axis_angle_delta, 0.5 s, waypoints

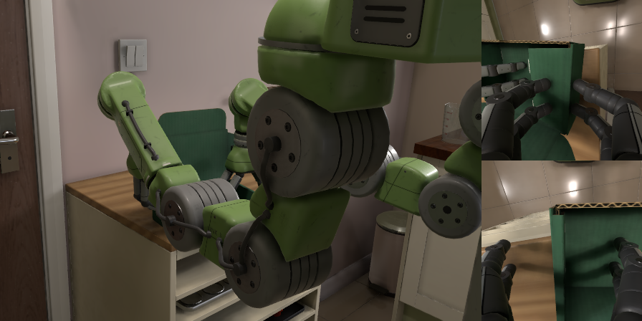R 582 -89 888, 1 -2 -100, -2 100 -2, 126, tips 19 -75 147, 18 75 146, -18 74 146, -18 -74 146. L 581 104 934, 1 -42 -91, -1 91 -42, 27, tips 18 22 144, 18 -22 144, -18 -20 143, -18 20 144. Base. Camera -285 562 1327, 77 -57 -29, -58 -81 5

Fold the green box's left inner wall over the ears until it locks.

right position: -0.1 -0.1 -1.1; rotation: -0.96 0.23 -0.16 3.0; gripper: 11.8; thumb: 0.0 0.0 0.0; index: 0.0 -1.1 0.4; middle: 0.0 -0.3 0.1; ring: 0.0 0.0 0.0
left position: 0.0 -0.3 -2.4; rotation: 1.00 0.03 0.02 11.6; gripper: 3.6; thumb: 0.0 0.2 0.2; index: 0.0 -0.3 0.2; middle: 0.0 -0.5 0.3; ring: 0.0 0.4 0.3
base: 0.0 0.0 0.0
